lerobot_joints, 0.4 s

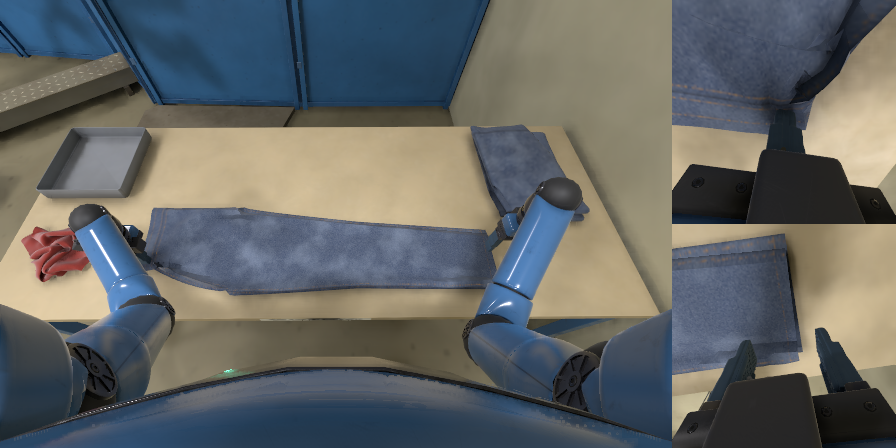R joints 31 14 97 0 -112 -31, 451 -442 912, 0 0 -100, 0 -100 0, 66. L joints 42 24 65 0 -90 -133, 450 552 819, 0 0 -100, -100 1 0, 0. Torso joints 732. Base. Head 0 60. Camera 96 -1 1641, 50 0 -87, 0 -100 0
{"right_j1.pos": 31.4, "right_j2.pos": 14.4, "right_j3.pos": 97.1, "right_j4.pos": 0.2, "right_j5.pos": -111.7, "right_j6.pos": -31.3, "right_grip.pos": 70, "left_j1.pos": 42.4, "left_j2.pos": 24.5, "left_j3.pos": 65.2, "left_j4.pos": 0.1, "left_j5.pos": -89.9, "left_j6.pos": -132.7, "left_grip.pos": 0, "t1.pos": 731.7, "forward.pos": 0.0, "left.pos": 0.0, "turn_left.pos": 0.0, "pan.pos": 0.0, "tilt.pos": 60.1}

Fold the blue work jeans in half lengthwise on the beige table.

{"right_j1.pos": 31.4, "right_j2.pos": 14.4, "right_j3.pos": 97.2, "right_j4.pos": 0.1, "right_j5.pos": -111.7, "right_j6.pos": -31.2, "right_grip.pos": 70, "left_j1.pos": 42.6, "left_j2.pos": 25.0, "left_j3.pos": 64.2, "left_j4.pos": 0.0, "left_j5.pos": -89.2, "left_j6.pos": -132.9, "left_grip.pos": 0, "t1.pos": 731.5, "forward.pos": 0.1, "left.pos": 0.0, "turn_left.pos": 0.0, "pan.pos": -0.1, "tilt.pos": 60.1}
